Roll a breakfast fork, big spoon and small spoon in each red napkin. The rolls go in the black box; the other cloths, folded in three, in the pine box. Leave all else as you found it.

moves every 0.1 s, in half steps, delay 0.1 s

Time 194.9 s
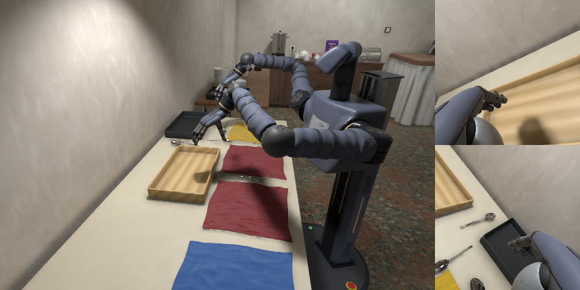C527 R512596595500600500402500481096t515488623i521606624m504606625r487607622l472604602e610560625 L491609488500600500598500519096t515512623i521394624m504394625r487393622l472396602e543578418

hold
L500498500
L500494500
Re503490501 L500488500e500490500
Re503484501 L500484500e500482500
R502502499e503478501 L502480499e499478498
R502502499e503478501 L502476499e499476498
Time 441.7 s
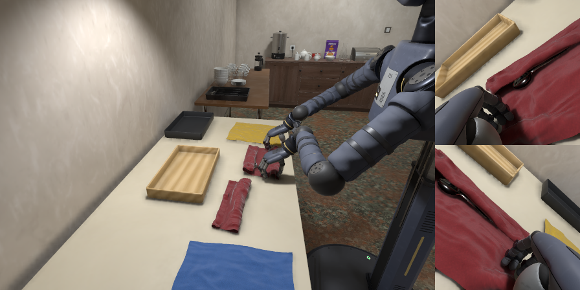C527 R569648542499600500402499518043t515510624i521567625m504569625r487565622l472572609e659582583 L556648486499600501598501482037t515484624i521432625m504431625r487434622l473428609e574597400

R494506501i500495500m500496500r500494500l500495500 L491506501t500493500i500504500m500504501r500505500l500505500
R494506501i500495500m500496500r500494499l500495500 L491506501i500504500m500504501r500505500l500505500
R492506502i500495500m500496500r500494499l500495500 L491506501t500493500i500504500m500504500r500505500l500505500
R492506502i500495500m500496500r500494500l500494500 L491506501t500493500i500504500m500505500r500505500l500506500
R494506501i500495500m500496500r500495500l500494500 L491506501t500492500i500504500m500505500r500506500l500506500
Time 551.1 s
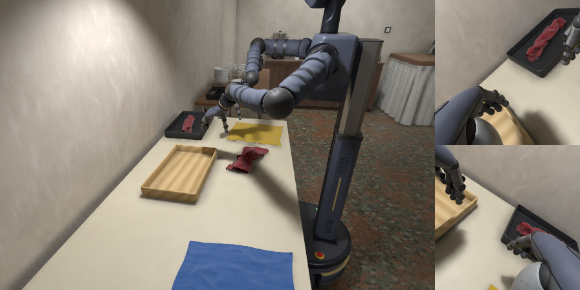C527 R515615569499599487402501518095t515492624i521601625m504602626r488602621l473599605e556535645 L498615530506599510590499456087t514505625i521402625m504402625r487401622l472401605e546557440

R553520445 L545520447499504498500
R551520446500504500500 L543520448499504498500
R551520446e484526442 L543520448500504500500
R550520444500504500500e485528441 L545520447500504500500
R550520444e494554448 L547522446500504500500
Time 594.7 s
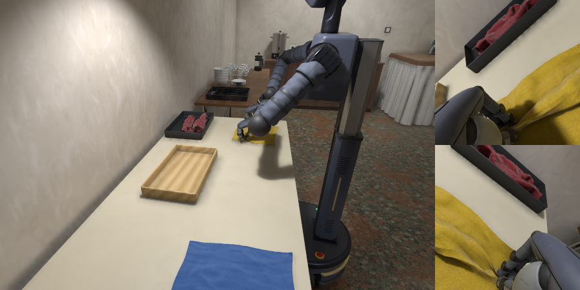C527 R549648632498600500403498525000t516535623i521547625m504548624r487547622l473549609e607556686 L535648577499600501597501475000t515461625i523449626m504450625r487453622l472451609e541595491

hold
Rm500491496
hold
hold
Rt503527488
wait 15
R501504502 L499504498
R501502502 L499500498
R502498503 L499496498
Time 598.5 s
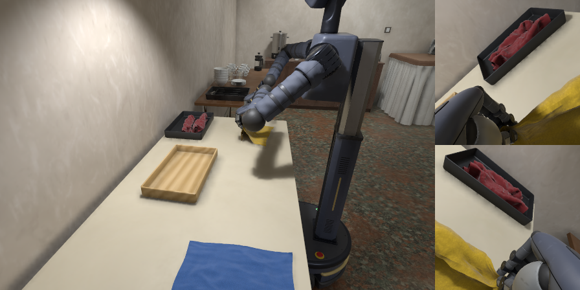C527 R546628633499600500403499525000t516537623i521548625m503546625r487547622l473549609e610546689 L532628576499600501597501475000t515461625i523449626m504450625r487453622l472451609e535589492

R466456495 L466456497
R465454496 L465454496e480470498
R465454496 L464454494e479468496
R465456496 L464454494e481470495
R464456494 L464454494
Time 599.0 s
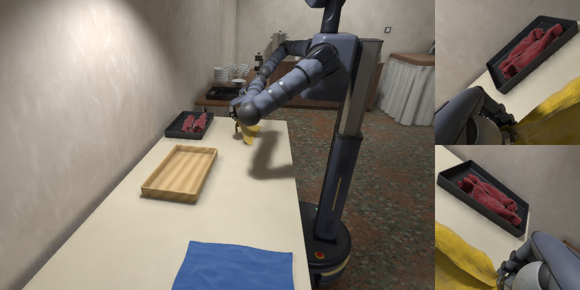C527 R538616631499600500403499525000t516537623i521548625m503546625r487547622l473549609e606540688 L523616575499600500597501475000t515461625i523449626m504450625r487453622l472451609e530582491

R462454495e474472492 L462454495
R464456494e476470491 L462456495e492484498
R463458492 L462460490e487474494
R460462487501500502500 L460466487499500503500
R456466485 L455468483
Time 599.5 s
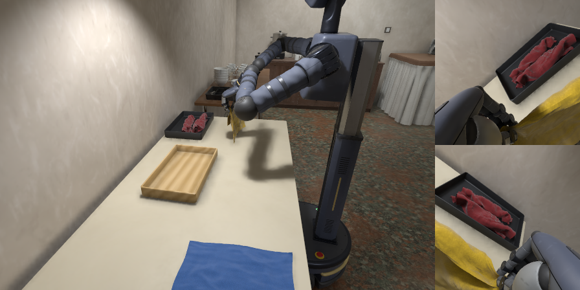C527 R528604630499600500403499525000t516537623i521548625m503546625r487547622l473549609e600534686 L513604574499600500597501475000t515461625i523449626m504450625r487453622l472451609e526576489

R455470480501502502500 L454472481501502502500
R455472480500502504500 L451472481501502502500
R455474480 L454472481
R459476483 L459474483502500503500
R469480488501502502500 L469482488
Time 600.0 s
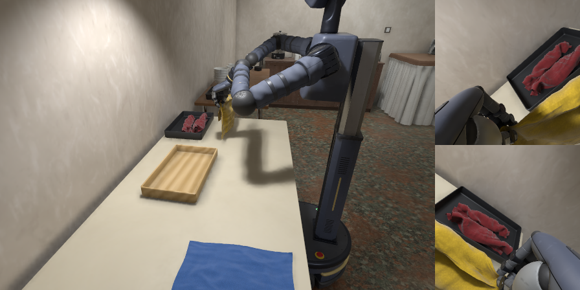C527 R516596625497600501403497526000t516537623i521548625m503546625r487547622l473549609e590531681 L500596569497600500597503474000t515461625i523449626m504450625r487453622l472451609e524570484

R481486492 L479488492
R492494495 L491494496
hold
R500500500
hold
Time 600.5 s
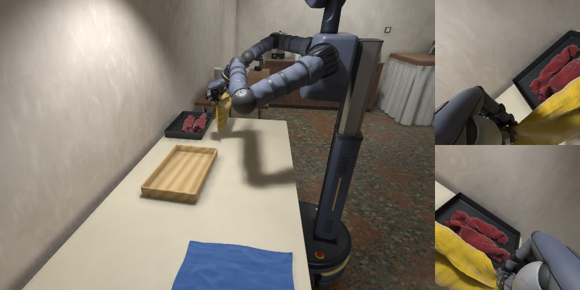C527 R511593623496600501404496527000t516537623i521548625m503546625r487547622l473549609e586529678 L495593567496600501597504474000t515461625i523449626m504450625r487453622l472451609e524568481

hold
hold
hold
hold
hold
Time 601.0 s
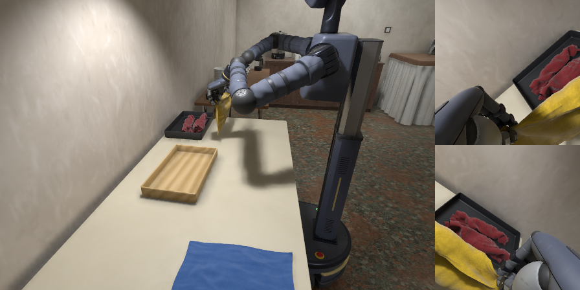C527 R511593623496600501404496527000t516537623i521548625m503546625r487547622l473549609e586529678 L495593567496600501597504474000t515461625i523449626m504450625r487453622l472451609e524568481

hold
hold
hold
hold
hold
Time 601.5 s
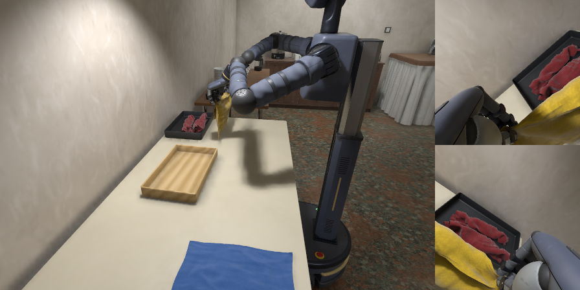C527 R511593623496600501404496527000t516537623i521548625m503546625r487547622l473549609e586529678 L495593567496600501597504474000t515461625i523449626m504450625r487453622l472451609e524568481

hold
hold
hold
hold
R499496498 L498496497
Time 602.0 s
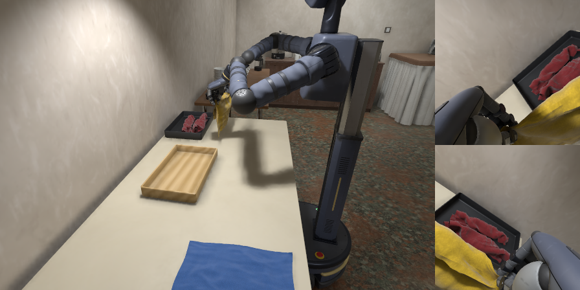C527 R511593623496600501404496527000t516537623i521548625m503546625r487547622l473549609e586529678 L495593567496600501597504474000t515461625i523449626m504450625r487453622l472451609e524568481

R498494497 L495492496498502501500
R493488492e490486492 L490488492
R490482487501500502500 L488484488
R488478484 L486478485501500502500
R486478485501502502500 L484476484501502502500
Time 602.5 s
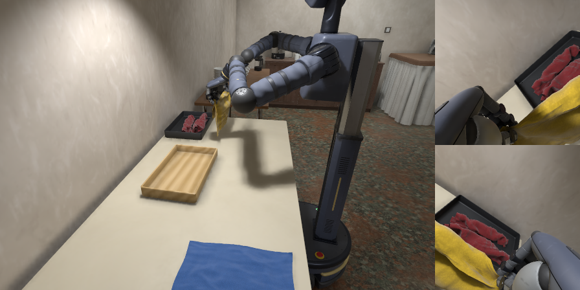C527 R510591621495600502404495527000t516537623i521548625m503546625r487547622l473549609e584527677 L494591566496600501596504473000t515461625i523449626m504450625r487453622l472451609e523566480

R487478487 L485478486501502502500
R490480487499502503500 L487482487
R492486491 L491486489
R494492494 L494490494
R498496497 L496494498
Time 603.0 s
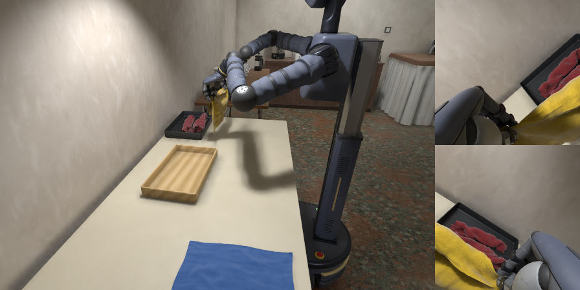C527 R506586618494600502404494528000t516537623i521548625m503546625r487547622l473549609e581525675 L490586562494600501596506472000t515461625i523449626m504450625r487453622l472451609e523564477

hold
L500500500
hold
hold
hold
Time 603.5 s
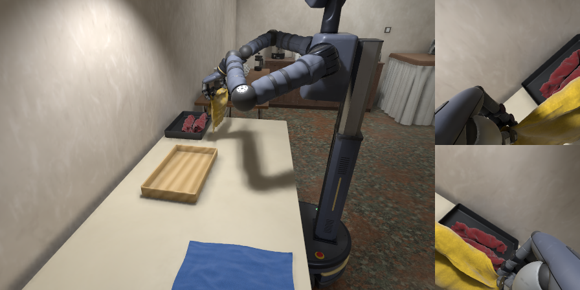C527 R506586617494600502404494528000t516537623i521548625m503546625r487547622l473549609e581525674 L490585562494600501596506472000t515461625i523449626m504450625r487453622l472451609e523563477

hold
hold
B500500503
B500500508
B500500515
B501500522
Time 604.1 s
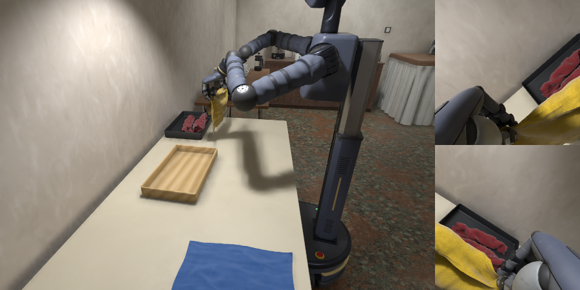C527 R506586616494600501404494527000t516537623i521548625m503546625r487547622l473549609e580525674 L490585561494600501596506473000t515461625i523449626m504450625r487453622l472451609e524563476

L500500496 B501500528
B501500533
R499498498 B501500538
B501500544
B501500550
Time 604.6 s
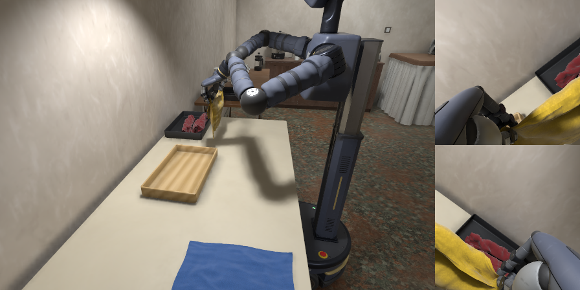C527 R499586603494600501402494517000t516537623i521548625m503546625r487547622l473549609e566525668 L489585545494600501598506484000t515461625i523449626m504450625r487453622l472451609e532563465

R501500497 B502500555
L501500497 B502500559
B502500563
R500500500 B502500567
L502498499 B502500571
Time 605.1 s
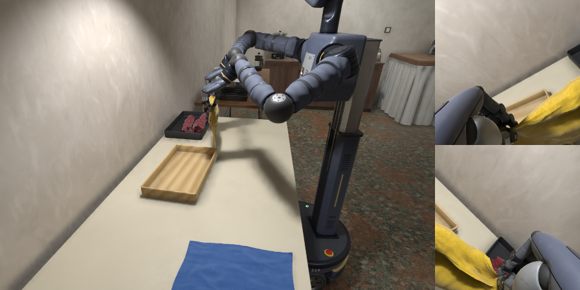C527 R490586574494600499400494496000t515537623i521548625m503546625r487547622l473549609e543525652 L492586516494600500600506504000t515461624i523449626m504450625r487453622l472451609e551563447

B502500575
B502500578
B502500581
R502500499 B502500583
B503500585
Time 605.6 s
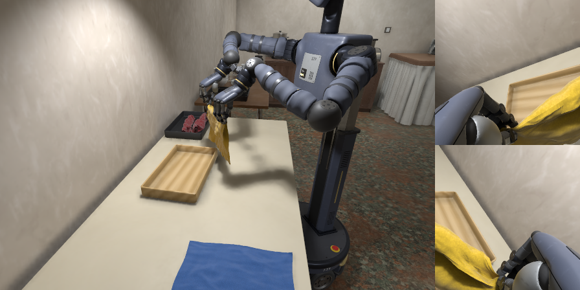C527 R487586535494600498405494469000t515537623i521548625m503546625r487547622l473549609e517525624 L506585480495600498595506532000t515461624i523449626m504450625r487453622l472451609e582563429

B503500586
L502500499 B503500588
B502500588
B502500588
B503500588
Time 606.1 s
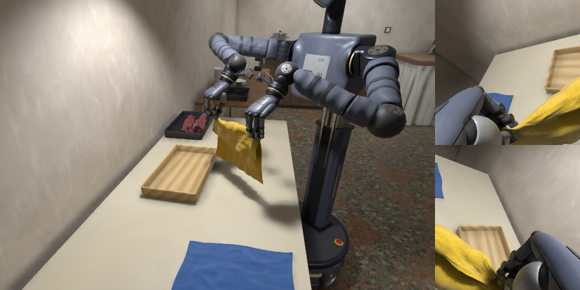C527 R498586491495600496420494441000t515537623i521548625m503546625r487547622l473549609e498525584 L533586444496600496580506560000t515461624i523449626m504450625r487453622l472451609e621563420

R500498500t504526489 B503500587
B503500586
B502500584
B502500582
L501498502498500501500 B502500579
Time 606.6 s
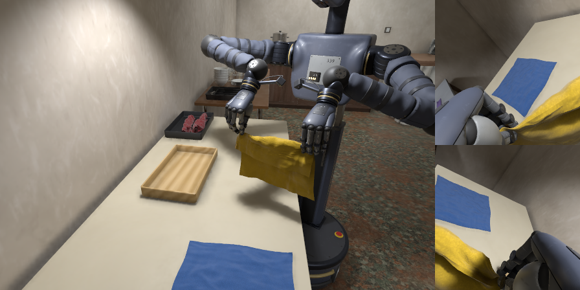C527 R522586452497600495442494418000t514538623i521548625m502547625r487547622l473549609e493525541 L570586419497600495557506582000t515461624i523449626m504450625r487453622l472451609e661563423

B503500576
R499500503 B502500573
B502500569
B502500565
R499498503 B502500561
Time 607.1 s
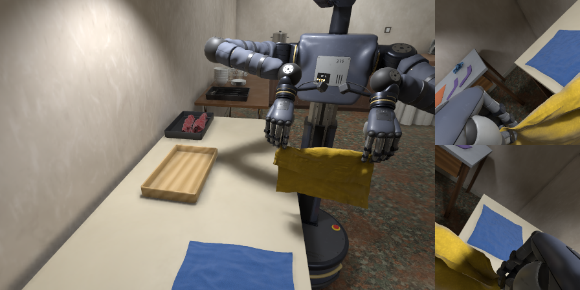C527 R552586426498600494467494406000t514538623i521548625m502547625r487547622l473549609e499525504 L607586407498600494533506594000t514461624i523449626m504450625r487453622l472451609e694563437

B502500556
L498500501 B502500551
B501500546
B501500541
B501500534
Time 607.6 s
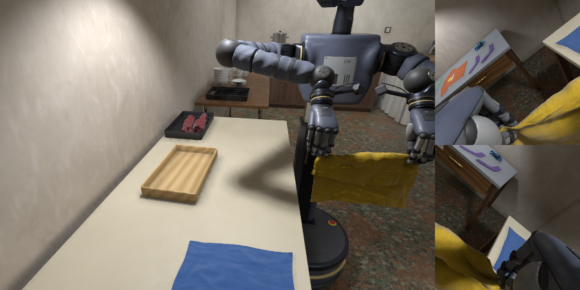C527 R578586413499600494487494401000t514538623i521548625m502547625r487547622l473549609e510525478 L636586406499600494513506599000t514460624i523449626m504450625r487453622l472451609e714564452

R498500501 B501500528
B501500523
R496500500 L497498499 B501500517
L497498499 B500500511
hold
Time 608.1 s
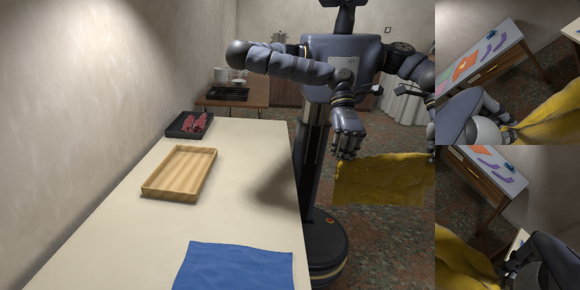C527 R591586409500600494497494400000t514538623i521548625m502547625r487547622l473549609e518525467 L650585407500600494503506600000t514460624i523449626m504450625r487453622l472451609e723564461

B504500501
L498500501 B512500499
B522500500
B531500501
B539500501
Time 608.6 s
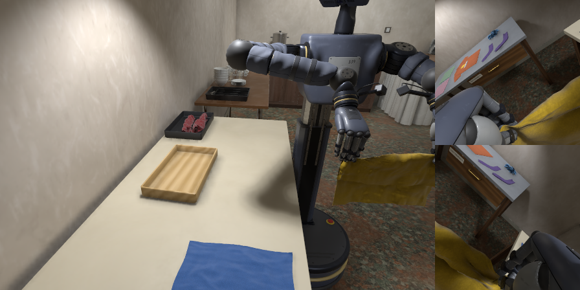C527 R592585405500600493497493400000t514538623i521548625m502547625r487547622l473549609e518525462 L650585404500600493502507600000t514460624i523449626m504450625r487453622l472451609e723564457

B546500501
B553500501
B559500501
R499502498 B563500501
B566500501
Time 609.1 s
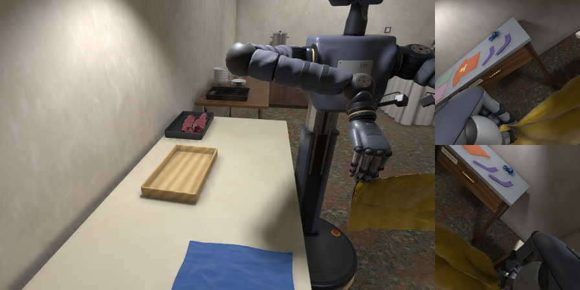C527 R591585379500600493498493400000t514538623i521548625m502547625r487547622l473549609e517525436 L649585378500600493502507600000t514460624i523449626m504450625r487453622l472451609e722564432

B569500501
B570500500
B570500500
B568500500
B565500501
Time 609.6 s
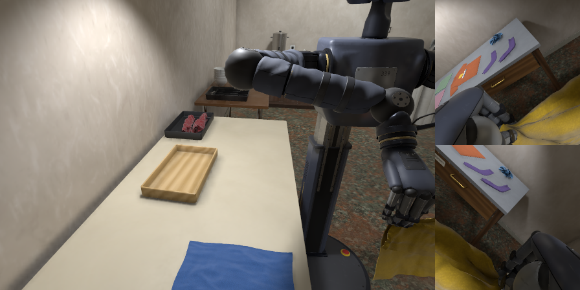C527 R590586343500600494498494400000t514538623i521548625m502547625r487547622l473549609e516525400 L648585341500600494502506600000t514460624i523449626m504450625r487453622l472451609e721564396

B561500501
B556500500
B549500500
B542500500
B534500500
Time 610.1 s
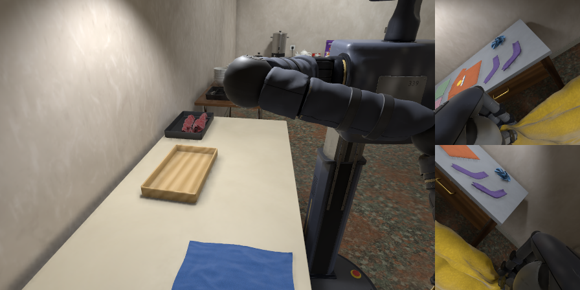C527 R589586311500600494498494400000t514538623i521548625m502547625r487547622l473549609e515525368 L647586309500600494502506600000t514460624i523449626m504450625r487453622l472451609e720564364

B525500500
B516500500
L501496506 B507500500
B502500497
B500500491
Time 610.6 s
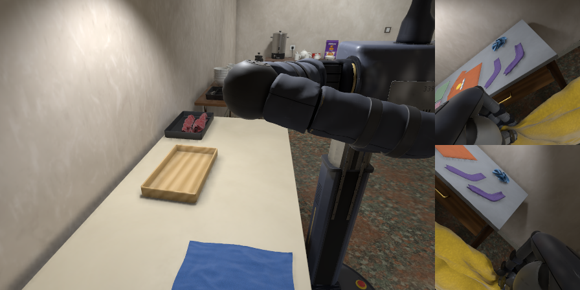C527 R589586299500600494498494400000t514538623i521548625m502547625r487547622l473549609e515525356 L647586297500600494502506600000t514460624i523449626m504450625r487453622l472451609e720564352

B500500484
B500500477
R496502498 B501500471
L497500499 B501500466
B501500461
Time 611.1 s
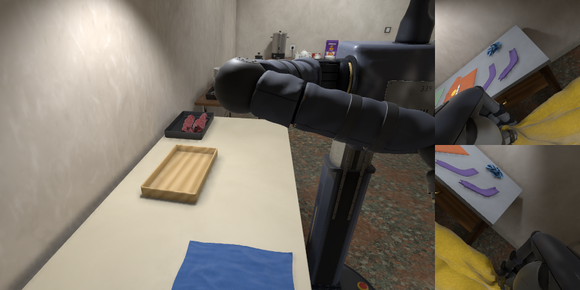C527 R581586301500600494492494401000t514538623i521548625m502547625r487547622l473549609e510525363 L639585296500600494508506599000t514460624i523449626m504450625r487453622l472451609e715564346

B501500455
R498498501 B502500449
L498500501 B502500444
L498500501500502500500 B502500439
R498500501i497484492 L498500501 B502500435
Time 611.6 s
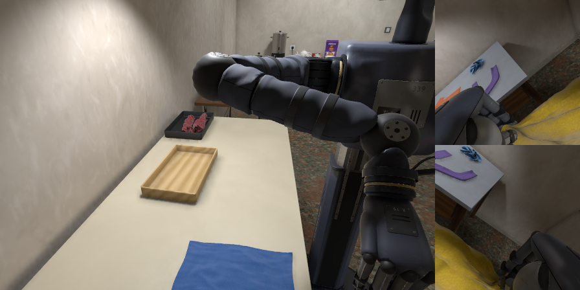C527 R558585309499600494475494403000t514538623i522548625m502547625r487547622l473549609e498525382 L614585295499600494525506597000t514460624i523449626m504450625r487453622l472451609e697564331

B502500431
R499500503 B502500427
R499500503 B502500424
L498498501 B502500421
B502500418
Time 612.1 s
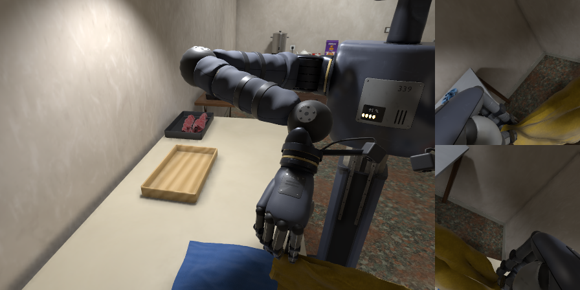C527 R527586329497600494451494413000t515538623i523548625m502547625r487547622l473549609e488525415 L577586300497600494549506587000t514460624i523449626m504450625r487453622l472451609e668564314

B503500416
R501498502500502500500 B503500414
B503500413
B502500412
B502500413
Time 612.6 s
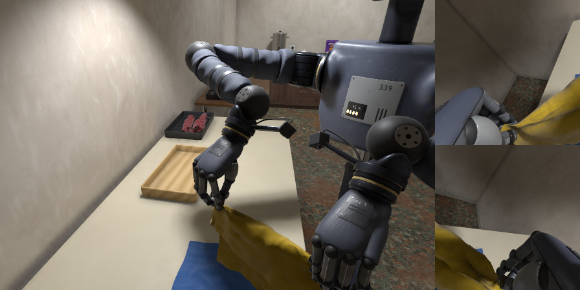C527 R498586362496600496426494433000t515539623i523549625m502546625r487547622l473549609e488525456 L537585319495600496574506567000t514460624i523449626m504450625r487453622l472451609e627564304

B503500413
B503500414
B503500415
B502500416
Ri496483492 B502500419
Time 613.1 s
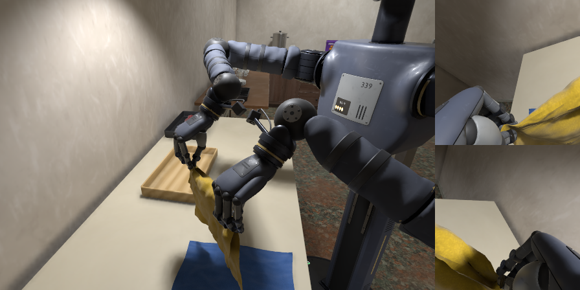C527 R480586404494600497409494460000t515539623i523549625m502546625r487547622l473549609e500525495 L504585350494600497591506541000t514460624i523449626m504450625r487453622l472451609e585564308

B502500422
B503500425
B503500428
B502500432
B502500437
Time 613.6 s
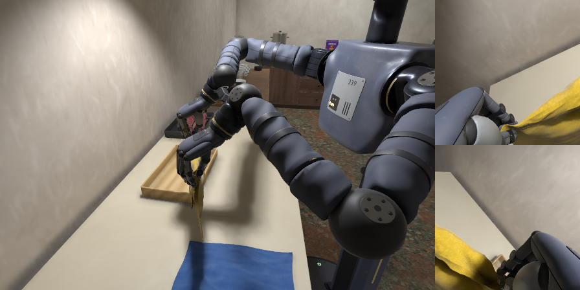C527 R477585444494600499401494487000t515539623i522549625m502546625r487547622l473549609e522525526 L484585386494600499599506513000t514460624i523449626m504450625r487453622l472451609e550564322

B502500442
B502500447
R499500498 L501500497 B501500452
B501500457
R501500497 L501500497 B501500463
